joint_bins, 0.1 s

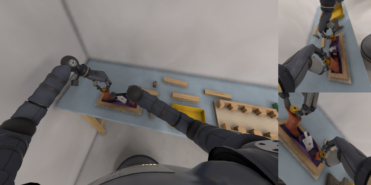R joints 26 12 -50 105 -2 -91 55, 499 -29 90, 0 0 -100, 100 -8 0, 21, tips 14 27 125, 24 63 126, 6 63 125, -9 41 57, -22 41 51. L joints 48 30 -45 79 81 -80 -56, 563 133 141, 0 1 -100, -6 100 1, 21, tips 15 -27 124, 24 -64 126, 6 -64 125, -10 -41 57, -22 -40 52. Torso joints 858. Base. Head -9 55. Camera 122 -11 678, 57 -9 -82, -16 -99 0

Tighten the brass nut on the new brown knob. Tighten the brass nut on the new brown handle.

135 141 125 128 159 151 95 75 128 126 128 128 130 128 128 130 128 128 128 129 128 128 128 118 131 132 146 100 138 177 75 128 129 128 128 126 128 128 126 128 128 128 129 127 128 129 128 128 128 128 128 128
